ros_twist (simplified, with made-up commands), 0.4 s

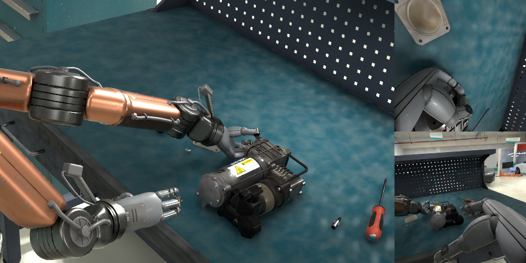R 503 -85 177, -4 86 -51, 97 16 18, 81, tips 13 -10 103, 18 89 104, 3 90 105, -11 90 102. L 717 304 68, 98 15 9, -4 -32 95, 2, tips 14 -26 90, 16 -45 92, 6 -37 59, -8 -35 52. Camera 592 -946 874, -1 84 -54, 99 8 9

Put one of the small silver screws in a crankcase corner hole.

right_twist: {linear: {x: 0.000, y: 0.000, z: 0.000}, angular: {x: 0.00, y: 0.00, z: 0.00}}
right_gripper: {position: 0.081}
right_thumb: {thumb_x: 0.000, thumb_y: 0.000, thumb_z: 0.000}
right_index: {index_x: 0.000, index_y: 0.000, index_z: 0.000}
right_middle: {middle_x: 0.000, middle_y: 0.000, middle_z: 0.000}
right_ring: {ring_x: 0.000, ring_y: 0.000, ring_z: 0.000}
left_twist: {linear: {x: 0.000, y: 0.000, z: 0.000}, angular: {x: 0.00, y: 0.00, z: 0.00}}
left_gripper: {position: 0.014}
left_thumb: {thumb_x: -0.001, thumb_y: 0.022, thumb_z: 0.004}
left_index: {index_x: -0.002, index_y: -0.031, index_z: 0.003}
left_middle: {middle_x: 0.000, middle_y: 0.000, middle_z: 0.003}
left_ring: {ring_x: 0.000, ring_y: 0.000, ring_z: 0.003}
